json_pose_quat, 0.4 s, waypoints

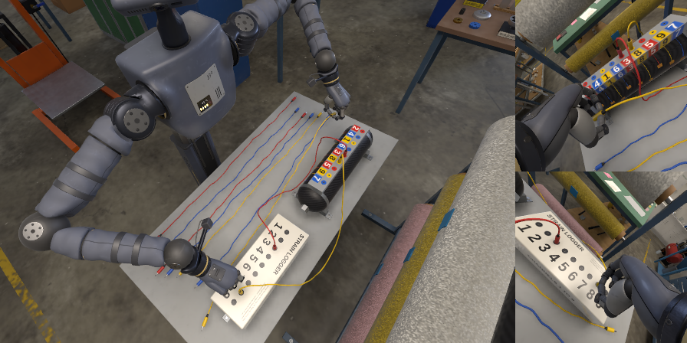R 460 -343 145, -3 3 -100, 97 26 -2, 0, tips 18 40 105, 19 51 106, 7 44 65, -10 41 58, -22 40 53. L 386 365 184, -8 -8 -99, -99 7 8, 0, tips 18 -36 106, 21 -57 108, 6 -45 63, -10 -41 57, -22 -42 51. Base. Camera 661 -359 978, -38 37 -85, 78 63 -8
{"right": {"position": [0.460, -0.343, 0.145], "rotation": [0.020, -0.609, -0.793, -0.002], "gripper": 0.000, "thumb": [0.018, 0.040, 0.105], "index": [0.019, 0.051, 0.106], "middle": [0.007, 0.044, 0.065], "ring": [-0.010, 0.041, 0.058], "little": [-0.022, 0.040, 0.053]}, "left": {"position": [0.386, 0.365, 0.184], "rotation": [0.056, 0.683, -0.728, 0.000], "gripper": 0.000, "thumb": [0.018, -0.036, 0.106], "index": [0.021, -0.057, 0.108], "middle": [0.006, -0.045, 0.063], "ring": [-0.010, -0.041, 0.057], "little": [-0.022, -0.042, 0.051]}, "base": [0.000, 0.000, 0.000]}

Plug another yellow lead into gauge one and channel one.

{"right": {"position": [0.464, -0.289, 0.162], "rotation": [0.082, -0.599, -0.795, -0.045], "thumb": [0.019, 0.044, 0.104], "index": [0.020, 0.048, 0.106], "middle": [0.006, 0.043, 0.071], "ring": [-0.010, 0.040, 0.062], "little": [-0.021, 0.039, 0.056]}, "left": {"position": [0.403, 0.349, 0.214], "rotation": [0.114, 0.657, -0.744, 0.046], "thumb": [0.019, -0.042, 0.103], "index": [0.020, -0.050, 0.104], "ring": [-0.010, -0.044, 0.055], "little": [-0.021, -0.041, 0.051]}}
